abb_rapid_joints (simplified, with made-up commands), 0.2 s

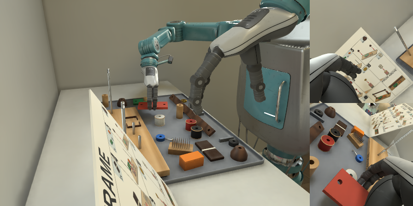R joints 103 56 -99 108 104 -48 -27, 496 -169 68, 0 0 -100, 30 95 -1, 52, tips 15 13 124, 21 79 125, 4 80 125. L joints 130 70 -93 119 82 -82 50, 502 306 257, 0 0 -100, -100 0 0, 96, tips 15 12 123, 21 -106 124, 4 -106 125. Torso joints 211. Base. Camera 709 595 384, -26 -89 -37, -96 28 -1
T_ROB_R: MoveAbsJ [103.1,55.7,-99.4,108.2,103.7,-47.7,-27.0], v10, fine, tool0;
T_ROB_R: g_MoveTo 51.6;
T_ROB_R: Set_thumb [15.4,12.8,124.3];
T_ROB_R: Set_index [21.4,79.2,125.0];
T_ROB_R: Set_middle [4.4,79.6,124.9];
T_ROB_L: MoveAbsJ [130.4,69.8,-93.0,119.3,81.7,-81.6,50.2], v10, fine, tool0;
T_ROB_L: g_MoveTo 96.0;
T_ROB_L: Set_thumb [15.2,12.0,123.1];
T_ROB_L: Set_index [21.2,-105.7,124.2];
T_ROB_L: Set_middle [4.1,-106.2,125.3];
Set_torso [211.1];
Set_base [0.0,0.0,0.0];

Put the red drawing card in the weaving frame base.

T_ROB_R: MoveAbsJ [106.1,52.2,-101.0,109.0,94.5,-44.8,-8.4], v150, fine, tool0;
T_ROB_R: g_MoveTo 37.0;
T_ROB_R: Set_thumb [15.2,22.9,123.5];
T_ROB_R: Set_index [21.2,73.3,124.7];
T_ROB_R: Set_middle [4.4,75.3,124.0];
T_ROB_L: MoveAbsJ [130.4,69.9,-93.0,119.3,81.6,-81.5,50.2], v10, fine, tool0;
Set_base [-0.1,0.0,0.0];
